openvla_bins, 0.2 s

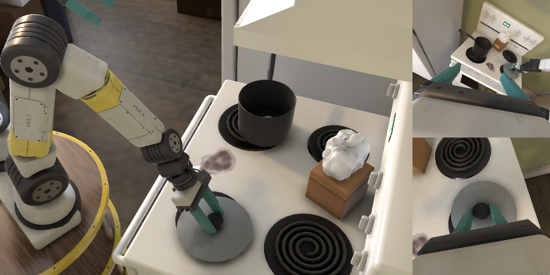R 20 211 1222, 47 73 50, -38 68 -63, 46. L -284 -349 1316, 80 54 27, -15 61 -78, 110. Camera 1082, -3 -69 -72

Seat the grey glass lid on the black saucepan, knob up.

128 125 124 128 128 128 83 128 128 128 128 128 128 255
